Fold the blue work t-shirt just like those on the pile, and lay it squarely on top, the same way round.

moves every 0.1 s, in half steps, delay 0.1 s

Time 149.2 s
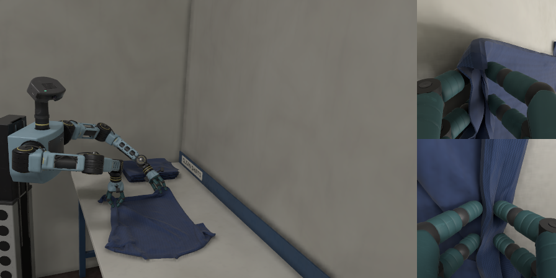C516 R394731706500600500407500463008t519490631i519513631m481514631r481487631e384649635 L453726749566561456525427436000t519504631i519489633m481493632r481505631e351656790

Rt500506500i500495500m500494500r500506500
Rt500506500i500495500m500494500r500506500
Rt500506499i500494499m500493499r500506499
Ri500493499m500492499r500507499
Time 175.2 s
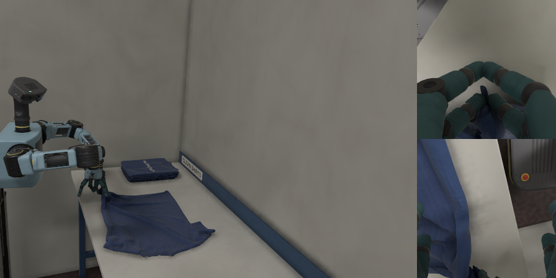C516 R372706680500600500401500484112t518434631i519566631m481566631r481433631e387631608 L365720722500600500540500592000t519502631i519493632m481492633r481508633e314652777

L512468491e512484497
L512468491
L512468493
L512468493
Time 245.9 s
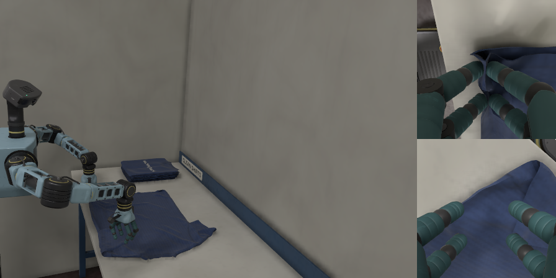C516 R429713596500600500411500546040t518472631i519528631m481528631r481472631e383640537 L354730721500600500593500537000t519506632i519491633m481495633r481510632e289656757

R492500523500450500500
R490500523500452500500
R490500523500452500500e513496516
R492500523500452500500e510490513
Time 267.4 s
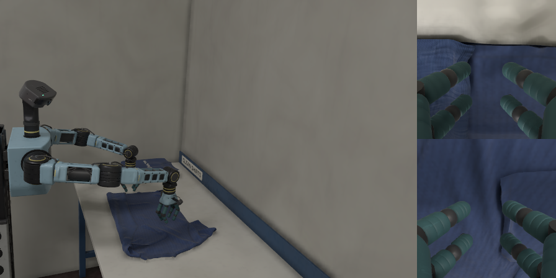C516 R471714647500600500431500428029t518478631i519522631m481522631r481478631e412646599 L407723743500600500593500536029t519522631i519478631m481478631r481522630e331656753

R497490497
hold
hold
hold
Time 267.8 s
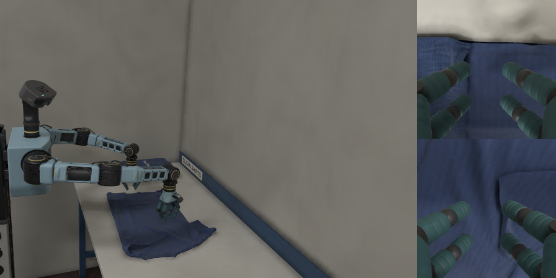C516 R471712647500600500431500428029t518478631i519522631m481522631r481478631e412645599 L408721743500600500593500536029t519522631i519478631m481478631r481522630e332655753

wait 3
R497498497
hold
hold
R493498483500512500500t500492500i500508500m500509500r500492500 L491496504t500508500i500492500m500492500r500508500
R492498469500526500500t500489500i500511500m500511500r500489500 L484494508
R491496456500536500500 L479492513
R492496452500540500500 L477490513i500497500
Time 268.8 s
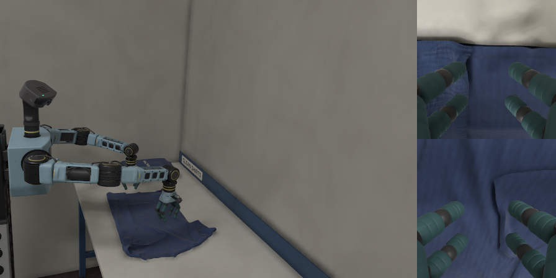C516 R470712644500600499425500433044t518470631i519530631m481529632r481471631e412644596 L406720744500600500593500536041t519529631i519472631m481471631r481528631e331655754

R494496451500542500500i500502500 L475490514m500499500
R494496453500542500500 L475490514
R494496453500542500500 L474492515
R494496453501542502500 L475492514
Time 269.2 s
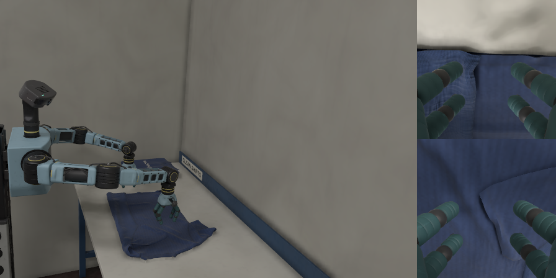C516 R470711637501600500412500452050t518467631i519533631m481532631r481467631e413643587 L403719746500600500593500536044t519530631i519470631m481470631r481530631e327654756

R494496451501542502500 L474492515
R494496451501540502500 L475490514
R492498452500540500500 L476490516
R493498455500538500500 L477490513
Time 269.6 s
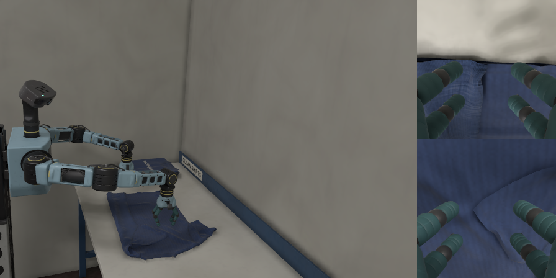C516 R469711629500600500404500474050t518467631i519533631m481532631r481467631e412642580 L399718749500600500593500536044t519530631i519470631m481470631r481530631e323653758

R494498468500528500500 L483494511
L489496504
R497498493
R499498496500502500500
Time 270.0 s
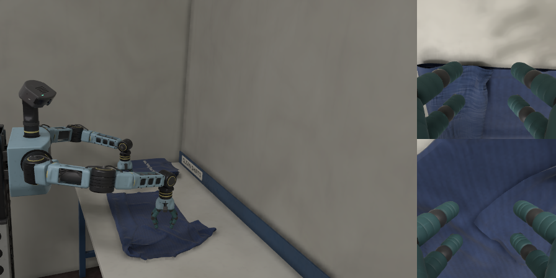C516 R469711625500600500401500488050t518467631i519533631m481532631r481467631e412641575 L397717750500600500593500536044t519530631i519470631m481470631r481530631e321653759

hold
hold
B502500500
B508500500
B517499500
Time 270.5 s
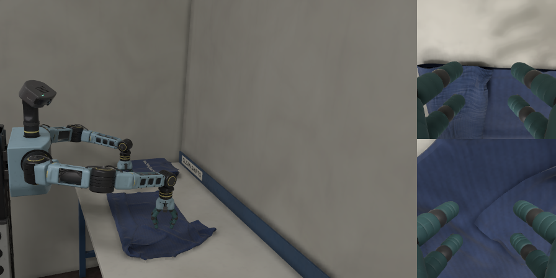C516 R469710624500600500401500489050t518467631i519533631m481532631r481467631e412641574 L397717750500600500593500536044t519530631i519470631m481470631r481530631e321653759

B526499500
B535499500
B542499500
B547498500
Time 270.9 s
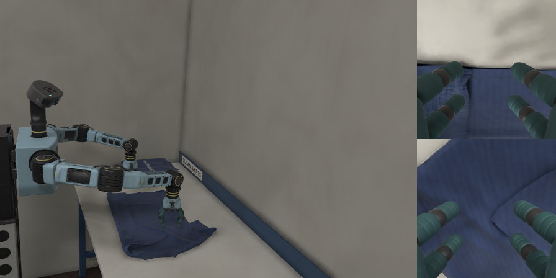C516 R478711628500600500401500489050t518467631i519533631m481532631r481467631e421641579 L406717754500600500593500536044t519530631i519470631m481470631r481530631e331653763

B550498500
B552498500
L497498499 B553498500
B552498500
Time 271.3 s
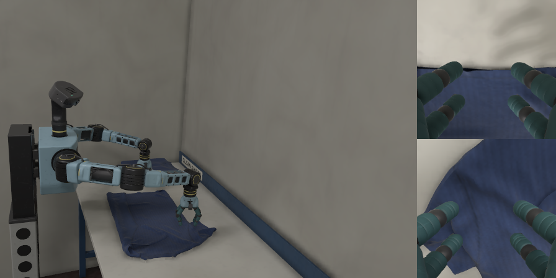C516 R498711636500600500401500489050t518467631i519533631m481532631r481467631e441641586 L426717762500600500593500536044t519530631i519470631m481470631r481530631e350653770

B549498500
B544498500
B538498500
B531499500
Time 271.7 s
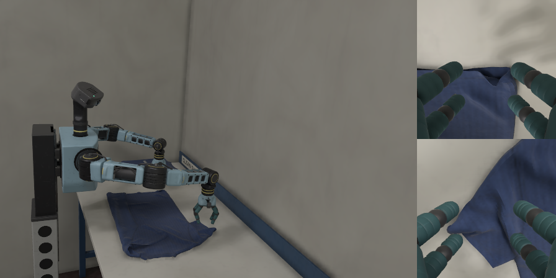C516 R518711643500600500401500489050t518467631i519533631m481532631r481467631e460641593 L446717770500600500593500536044t519530631i519470631m481470631r481530631e369653778

B523499500
B514499500
hold
hold
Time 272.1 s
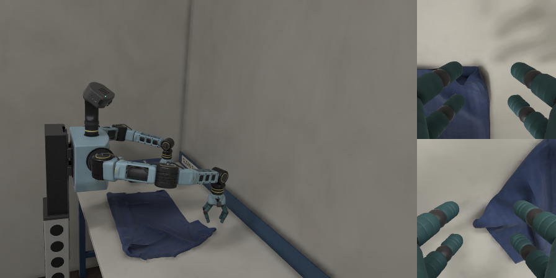C516 R527711647500600500401500489050t518467631i519533631m481532631r481467631e470641596 L455717773500600500593500536044t519530631i519470631m481470631r481530631e379653782

hold
hold
hold
hold
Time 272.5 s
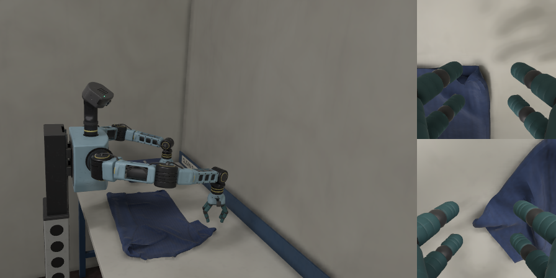C516 R527710647500600500401500489050t518467631i519533631m481532631r481467631e470641597 L455717773500600500593500536044t519530631i519470631m481470631r481530631e379653782

hold
hold
hold
hold
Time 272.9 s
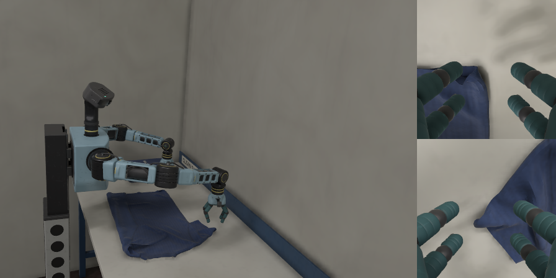C516 R527711647500600500401500489050t518467631i519533631m481532631r481467631e470641597 L455717773500600500593500536044t519530631i519470631m481470631r481530631e379653782

hold
R494506511500490500500t500505500i500495500m500495500r500505500 L500504494i500501500m500501500
R489512521500482500500 L499508487t500495500i500508499m500508499r500493499
R484518530500474500500t500505500i500495500 L502512482t500497500i500503500m500503500r500497500
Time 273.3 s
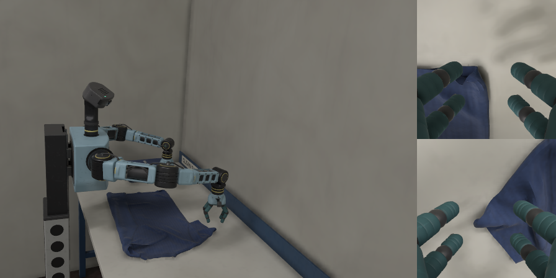C516 R527711647500600500401500488048t518468631i519532631m481532631r481468631e470641597 L455717773500600500593500536044t519530631i519470631m481470631r481530631e379653782

R484520534500472500500t500503499i500495499m500495499r500505500 L503514481t500494499i500509498m500508498r500491499
R484522534500470500500t500508498i500488498m500488497r500512498 L503514480t500500501i500499501m500499501r500500501
R484522536500470500500t500501500i500499500m500499500r500501500 L503514480t500501501
R484520534500470500500i500502501 L503514480i500496501m500497501
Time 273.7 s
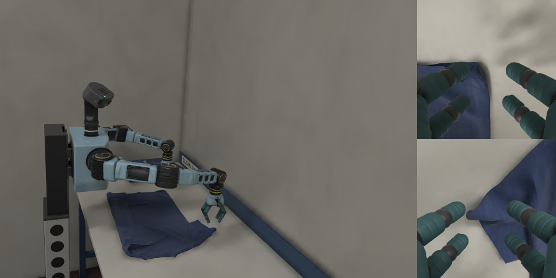C516 R525714652500600500404500473034t518474630i519525630m481525631r481475631e470643600 L456719770500600500593500536033t519525630i519477630m481476630r481524630e380654781

R482520535500470500500i500505501m500505501 L501514480
R482520535502468499500 L501514480
R484522534502468499500 L501514480
R484522534502470499500 L503514480
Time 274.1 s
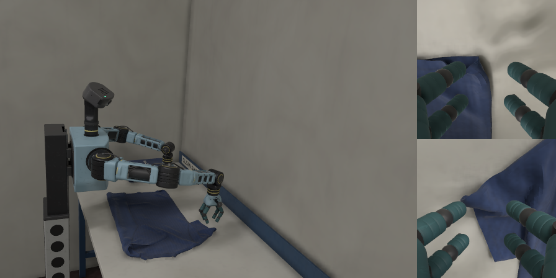C516 R522718658500600500410500457037t518474631i519526631m481526631r481474631e471644604 L456722767500600500593500536038t519527631i519473631m481473631r481526631e381655780

R484522534500470500500 L503514480
R484520534500470500500 L503514481
R485520534500472500500 L503514481
R487520527500480500500 L503514486
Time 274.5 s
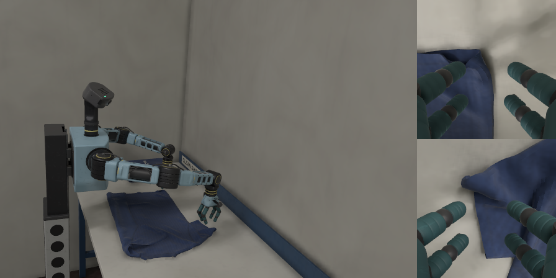C516 R520721664500600500418500442037t518473631i519527631m481527631r481473631e471646608 L457724764500600500593500536038t519527631i519473631m481473631r481526631e383656779

R491520514 L500514489
R494520507 L499514492
R496520501 L500514494
R496520501 L500516494
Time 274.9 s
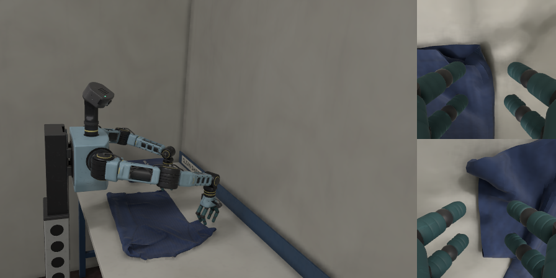C516 R519725667500600500424499436037t518473631i519527631m481527631r481473631e471648611 L458727762500600500593500536038t519527631i519473631m481473631r481526631e384657779

R496520501 L500516494
R495520504 L500514494
R495520504 L500514494
R495520504 L500514496
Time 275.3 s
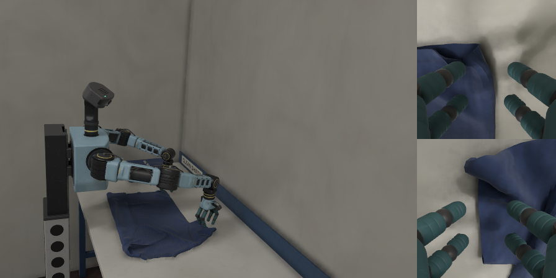C516 R519728668500600500424499436037t518473631i519527631m481527631r481473631e471650612 L458729761500600500593500536038t519527631i519473631m481473631r481526631e384658778

R496520501 L500514496
R496520501 L500514496
R496518501 L500514494
R496512501
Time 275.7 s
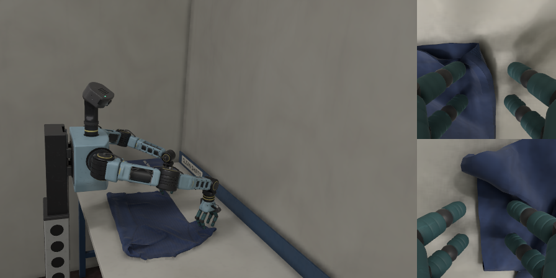C516 R518732669500600500424499436037t518473631i519527631m481527631r481473631e470652614 L458732761500600500593500536038t519527631i519473631m481473631r481526631e385659777

hold
hold
hold
Rm500501500
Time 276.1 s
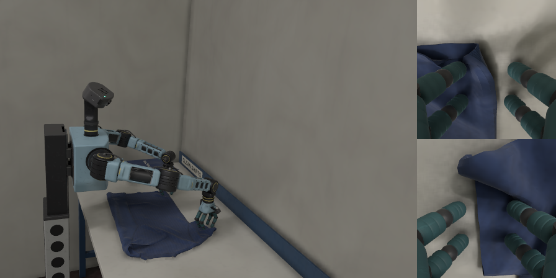C516 R518733669500600500424500435037t518473631i519527631m481527631r481473631e470653615 L458733760500600500593500536038t519527631i519474631m481473631r481526631e385660777

Rt500505500i500495500m500495500r500504500 Lt500494500i500504500m500505500r500495500
hold
Rt500505500r500504500 Lt500494499i500504500r500495500
Rt500505500i500495500m500495500r500504500 Lt500494499i500504500m500505500r500495500
Rt500505500i500495500m500495500r500504500 L500502500t500494500i500504500m500505500r500495500
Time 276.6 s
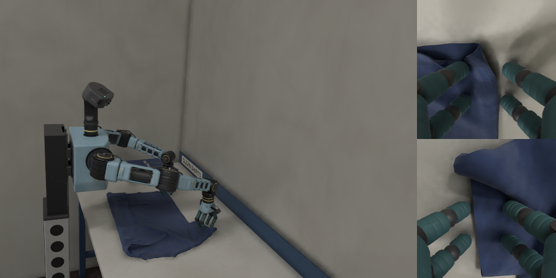C516 R518733669500600500424500435028t518478631i519523631m481523631r481477631e470653615 L458733760500600500593500536030t519522631i519476631m481477631r481522631e385660777

Rt500505500r500504500 Li500504500r500495500
Rt500505500i500496500m500496500r500504500 Lt500496500i500504500m500505500r500495500
Rt500505500i500496500m500496500r500504500 Lt500495500i500504500m500505500r500495500
Rt500505500i500496500m500496500r500504500 Lt500495500m500505500r500495500
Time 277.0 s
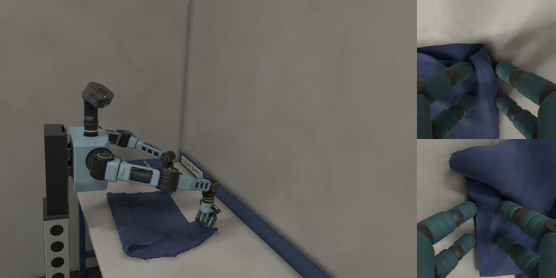C516 R518733669500600500424500436018t518484631i519518631m481518631r481481631e470653615 L458733760500600500593500536020t519516631i519479631m481482631r481517631e386660777

Rt500505500i500496500m500496500r500504500 Lt500495500i500498501m500505500r500495500
Rt500505500i500496500m500496500r500504500 Lt500495500m500505500r500495500
Rt500505500i500496500m500496500r500504500 Lt500495500m500505500r500495500
Rt500505499i500498500m500499500r500499500 Lt500495500m500505500r500495500
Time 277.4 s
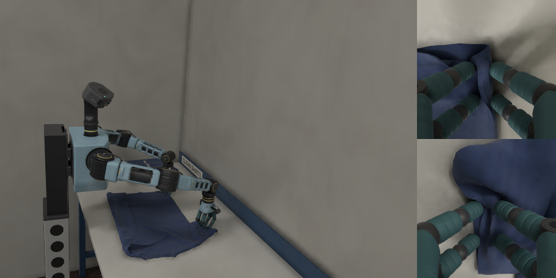C516 R518733669500600500424500436008t518490631i519514631m481514631r481486631e470653615 L458733760500600500593500536012t519509631i519481631m481486631r481511631e386660777

Rt500506499i500502500m500502500 Lt500495500m500506500r500495500
Rt500505500 Lt500495500m500506500r500494500
Rt500504500 Lt500495500m500507500r500494500
Rt500501500i500499500m500500501 Lm500502499r500493499
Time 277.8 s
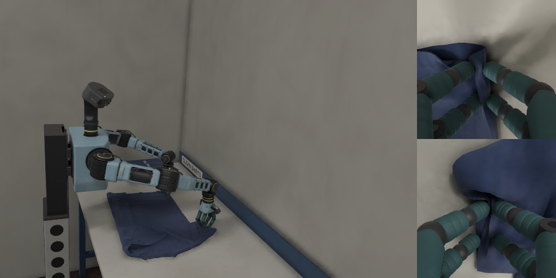C516 R518733669500600500424500436002t518496631i519514631m481513631r481485631e470653615 L458733760500600500593500536007t519504631i519480631m481489632r481508632e385660777

Rt500506497i500489497m500490497r500510497 Lt500496498i500506498m500509496r500491496
Rt500511493i500479491m500480491r500520491 Lt500490494i500517494m500520490r500482490
Rt500516490i500474486m500476487r500525487 Lt500485491i500526489m500528485r500474484
Rm500480489r500520489 Lt500485491i500525489m500530484r500473483
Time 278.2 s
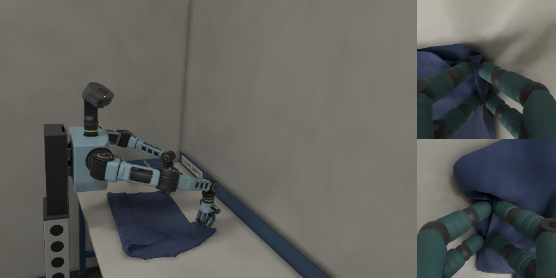C516 R518733669500600500424500436000t518497631i519513631m481508629r481491629e470653615 L458733760500600500593500536000t518499630i519483630m481489632r481505632e385660777

Rr500519490
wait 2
R500494500 L498500501
R501486502 L498496501
R503480501 L498492501
R503476501i500474487 L497490499
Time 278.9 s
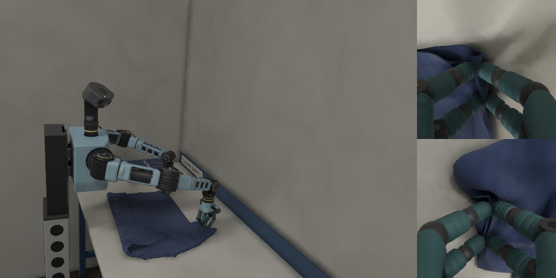C516 R518732669500600500424500436000t518497630i519513630m481507629r481492629e470653615 L458733760500600500593500536000t518499630i519484630m481490632r481505632e385660777

R501476502 L497488499
R501476502 L497486499
R501476502 L497486499
R501476502 L497488499
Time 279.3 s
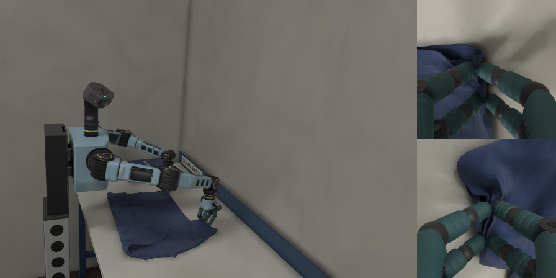C516 R519729670500600500424500436000t518497630i519513631m481507629r481492629e470651614 L458731760500600500593500536000t518499630i519484630m481490632r481506632e385659778

R501476502 L497488499
R501476502 L497488499
R503476501 L497486499
R503476501 L497486499
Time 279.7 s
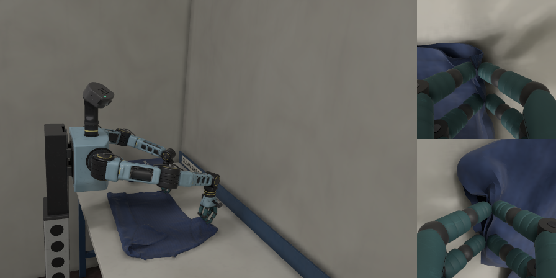C516 R520725670500600500424500436000t518497630i519513631m481507629r481492629e471649614 L458729760500600500593500536000t518499630i519484630m481490632r481506632e385659778

R503476501 L497488499
R501478502 L499488498
R500484500
hold
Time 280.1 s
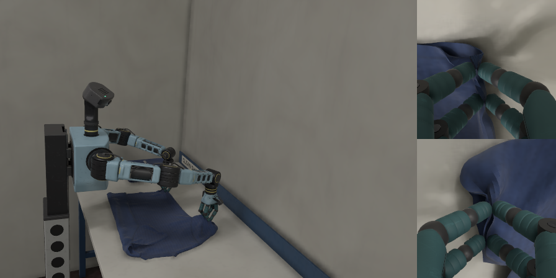C516 R520721671500600500424500435000t518497630i519513631m481507629r481492629e471648615 L458727760500600500593500536000t518499630i519484630m481490632r481506632e384658778

R497496499
L497498499
R497498499
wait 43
R492488497500502500500 L497496497
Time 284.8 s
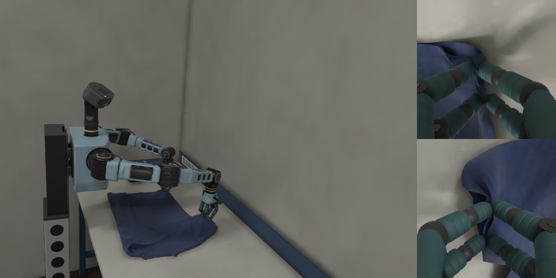C516 R520721671500600500424500435000t518498630i519512631m481507629r481492629e471647615 L458727760500600500593500536000t518499630i519484630m481490632r481506632e384658778

R484478493500504500500 L495492498
R480470493502506499500 L495490498
R479468491502508499500 L494488496
R479466491500508500500 L494488496
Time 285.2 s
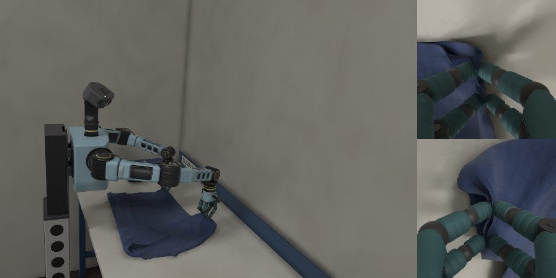C516 R518718670500600500422500437000t518498630i519512631m481507629r481492629e471646612 L458726760500600500593500536000t518499630i519484630m481490632r481506632e384657779

R479468491500508500500 L494490496
R477468492500508500500 L495490498
R477468492500508500500 L495490498
R477466492500508500500 L495488498
